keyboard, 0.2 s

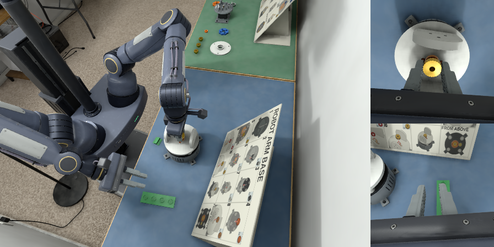R -203 676 226, 78 62 -8, -11 1 -99, 22. L -81 702 407, -1 100 0, -23 0 -97, 28. Base. Camera 813, -8 84 54, 100 9 0

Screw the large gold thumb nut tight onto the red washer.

L> x28
